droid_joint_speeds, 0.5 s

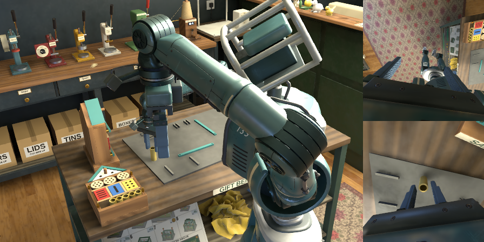R joints 44 84 -59 99 -96 75 -38, 381 -477 72, 1 2 -100, 80 -61 0, 37. L joints 163 41 -119 92 -38 112 -133, 327 228 535, 0 0 -100, 0 -100 0, 110. Torso joints 489. Base. Camera 319 911 935, -4 -88 -48, -100 8 -5

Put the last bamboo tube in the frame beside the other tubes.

[0.00, 0.00, 0.00, 0.00, 0.01, 0.00, -0.01, 1.00, 0.00, 0.00, 0.00, 0.00, 0.00, 0.00, 0.00, 0.00, 0.000, 0.000, 0.000, 0.000]
